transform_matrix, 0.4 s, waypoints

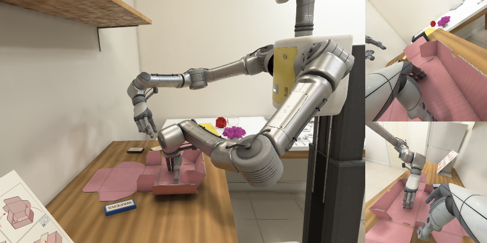R 655 -115 159, -40 7 -91, 17 99 0, 48, tips 12 12 134, 19 95 136, 5 57 114, -12 45 100. L 555 41 16, -2 -4 -100, -8 100 -3, 104, tips 8 12 132, 25 -113 135, 7 -114 135, -11 -114 131. Base. Camera 526 1009 489, -1 -97 -25, -100 2 -5
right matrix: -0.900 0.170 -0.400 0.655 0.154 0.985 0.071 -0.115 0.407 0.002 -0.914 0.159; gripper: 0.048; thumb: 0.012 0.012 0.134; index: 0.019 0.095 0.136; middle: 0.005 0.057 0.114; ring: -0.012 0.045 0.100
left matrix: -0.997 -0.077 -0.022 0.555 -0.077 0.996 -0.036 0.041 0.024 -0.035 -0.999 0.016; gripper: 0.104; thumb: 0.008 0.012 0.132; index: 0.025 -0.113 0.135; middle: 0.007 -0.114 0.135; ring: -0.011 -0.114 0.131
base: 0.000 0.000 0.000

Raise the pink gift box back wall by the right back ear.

right matrix: -0.900 0.170 -0.401 0.655 0.155 0.985 0.070 -0.115 0.408 0.001 -0.913 0.158; gripper: 0.104; thumb: 0.008 -0.010 0.133; index: 0.025 0.113 0.135; middle: 0.006 0.112 0.136; ring: -0.011 0.113 0.131
left matrix: -0.996 -0.078 -0.037 0.552 -0.077 0.997 -0.030 0.044 0.040 -0.027 -0.999 0.005; gripper: 0.095; thumb: 0.010 0.006 0.133; middle: 0.007 -0.100 0.138
